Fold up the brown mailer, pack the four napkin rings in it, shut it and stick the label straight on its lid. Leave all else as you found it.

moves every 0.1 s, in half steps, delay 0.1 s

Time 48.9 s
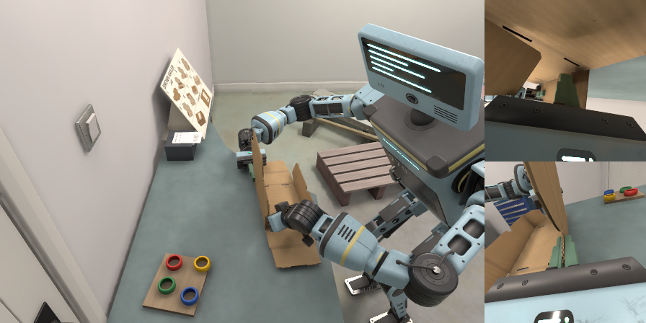C538 R510702476514510402401504486002e563688576 L519706435464570562414500450000e602673357

L512500497498512500500
L536498479498526500500
L538498455496536500500
L516498431496538500500
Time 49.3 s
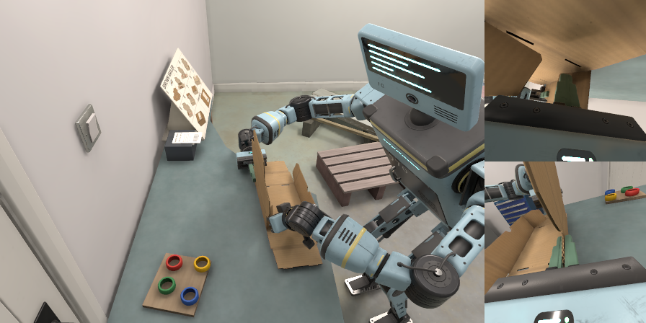C538 R510703475515511402401504485002e562688576 L523706433470570565410500457000e604674356

L510494419500534500500
L525486418500524500500
R500500502498500500500 L543478417500514500500
R498500502496500496500 L557474416500510500500
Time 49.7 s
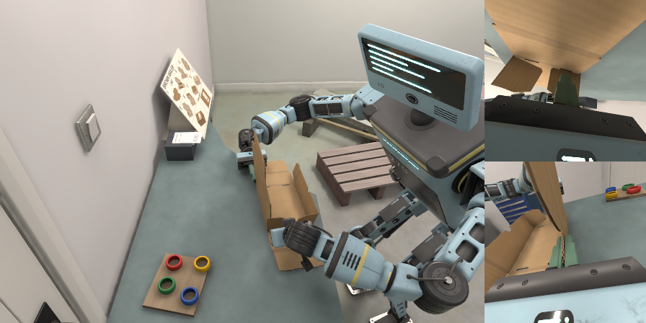C538 R510703475515512402401504485002e562687576 L529703415486571569402500481000e610674350

R496500502497498492500 L557480412
R496500502495498488500 L545486407500504500500e554486456
R494500504493500485500 L535500409
R494500504491500485500 L527514418
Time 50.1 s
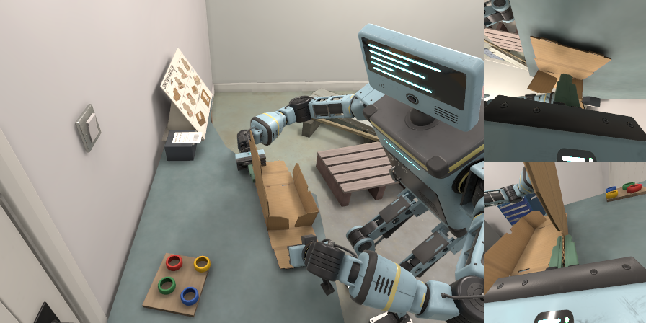C538 R510703475517509402402510484002e562688575 L539700398488571570401499484000e619672342

R494500502493500489500 L518536449
L507564491
R498502500 L496562524
R498502500498500500500 L490532545
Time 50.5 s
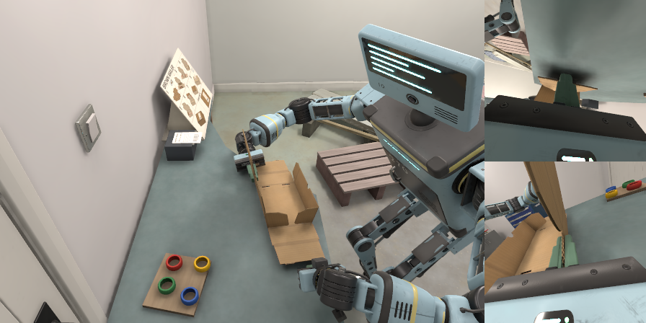C538 R509702476517504402403517484002e562689574 L543709388489571570401500485000e625677339

L493506544
hold
R500502500 L500500504
hold
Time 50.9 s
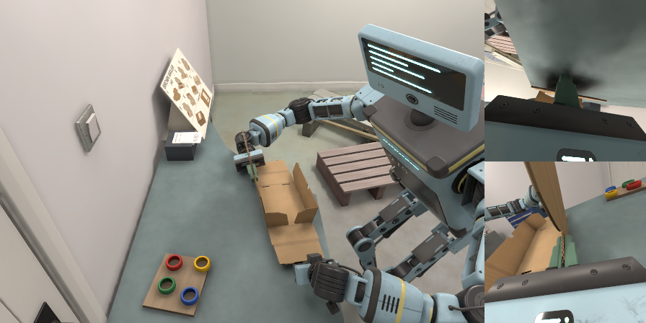C538 R509702476517504402403518484002e562689574 L542711394489571570401500485000e623678340

hold
R500502500498500502490 L508476521500500504522
L517456541497500510540
R500502498500502502500 L520460550497500514540
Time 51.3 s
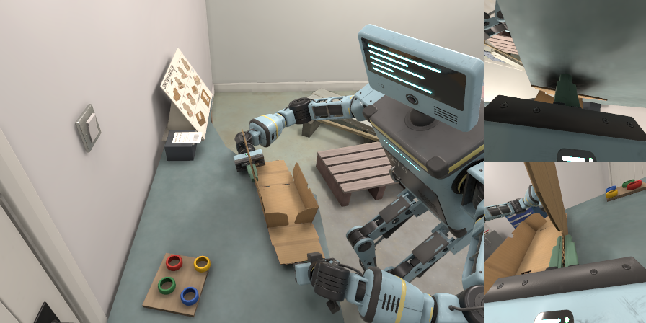C538 R509702476518505402403518483002e562689574 L543710396488571570401499485002e624677340

R498502494502504500500 L520482554497500514540
R499502492502504500500 L520494552495500514540e511492493
R499498492500504502500 L520498550493500513540
R503496486500504502500 L520494552491500517536
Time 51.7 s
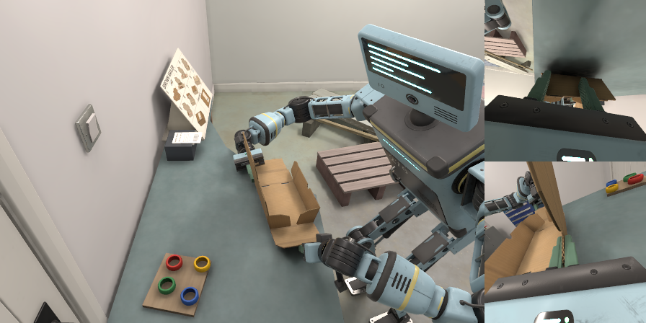C538 R508703476518510402403518484002e561687574 L547704405480572567402488484060e628675337

R505502490504502502500 L517494543488500519533
R504498494501502508500 L511486541486500523500
R504502498501502516500 L503480542484498525507
R506502500498502520500 L494474546482496527500
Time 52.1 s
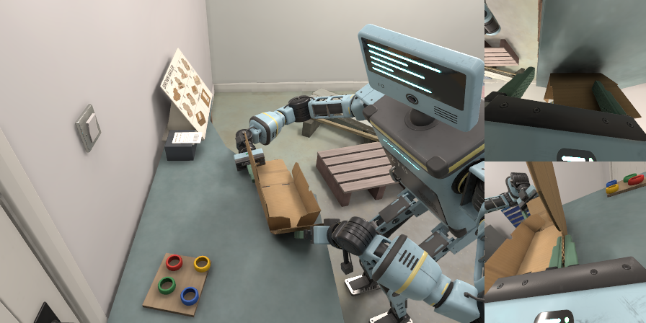C538 R509703475517511402402514485002e561687575 L550701416467574558406470485110e628672337

R506500500499500518500 L486472549482494527500
R504500500499500512500 L479476557480494523500
L471484558480492519500
L457494541483492511500e438482543
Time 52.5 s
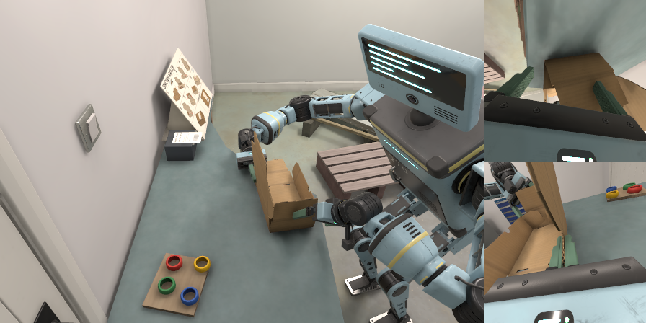C538 R510703475516512402401504484002e562688576 L548696426452574547413453486110e621669340

L448502522484494505496e447480540
L461506511484496501500
L483508513484498497494
R506498494 L493508513483502493500
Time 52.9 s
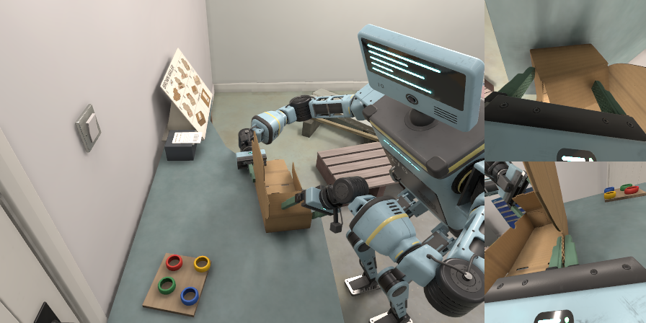C538 R509703476514512402401503486002e563688576 L539696432447578534416447489104e608664350

L497510518481506488495
L497512518477508484500
L499514518475512482497
L501514514473514482500
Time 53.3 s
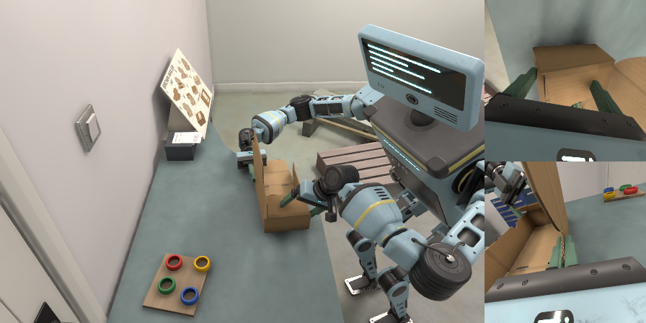C538 R510703475514513402401503487002e563688576 L538698436456587522411455500096e600659359

L503516510473516482500
L506520504475518482500
L506522498477518482500
L504516496487514489500
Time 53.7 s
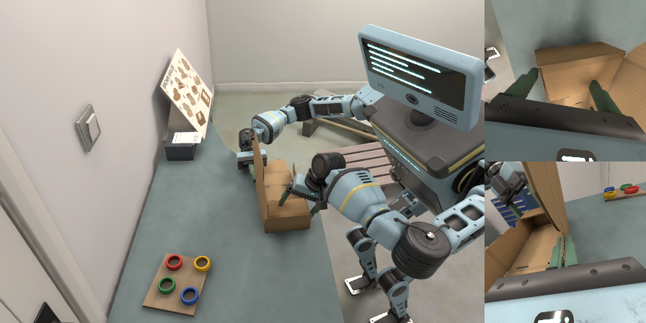C538 R510703475514513402401503486002e563688576 L539700438467594510407466516096e595655366

L502510498
hold
hold
L503506488492514495508
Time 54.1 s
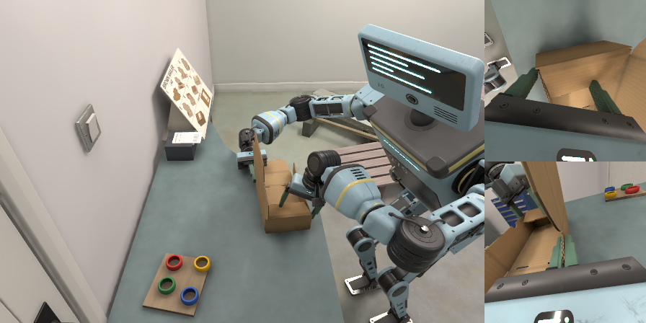C538 R510703475514513402401503486002e563688576 L539701437472596506407471523096e594655368

L506508478486528495514
L504506474484534497500
L500502476482534499495
L494502479482534503500
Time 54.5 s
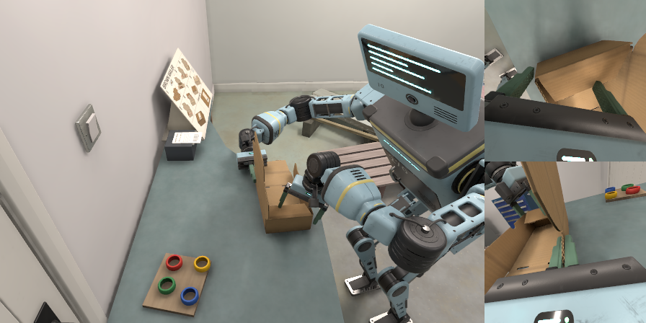C538 R510703475515512402401503486002e562688576 L540702434474596503412475540110e594654367

L487502483483532507496
L483500483483532509500
L481498482483532509491
L481498486483530511500
